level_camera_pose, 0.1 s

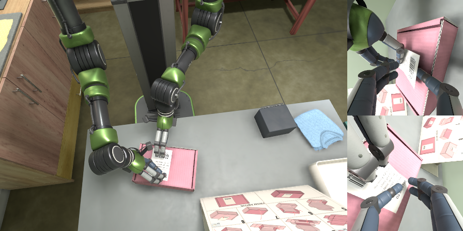R -86 726 135, 66 71 -25, 34 -58 -74, 12, tips 0 -14 145, 12 14 147, -12 15 147. L -80 713 217, -15 55 -82, 10 83 54, 34, tips 0 29 145, 12 -21 147, -12 -22 147. Base. Camera 819, -4 89 46, 100 5 0
R478682284566571475534442426012t500500500i500500500m500500500 L480678304485555418510583554034t500500500i500500500m500500500 B500500500

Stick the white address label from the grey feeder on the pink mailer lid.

R478683284566571475534442426027t500485504m500499500 L480678305485556418511583555031t500497500
